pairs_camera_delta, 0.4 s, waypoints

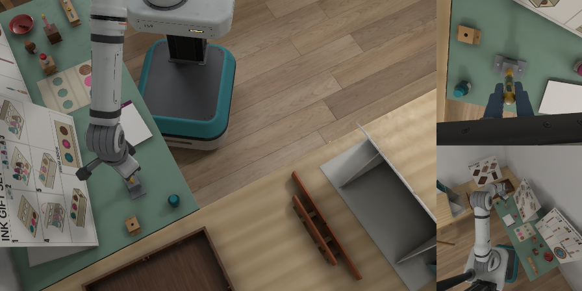R -248 68 1137, 0 38 92, -73 -63 26, 16. Base. Camera 1206, 0 -38 -92

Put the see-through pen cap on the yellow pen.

position x=+0 y=+0 z=+2 rotation rx=-0.1 ry=+20.5 rz=+49.3 grip=-16 | base forward=+0 left=+0 turn_left=+0.0
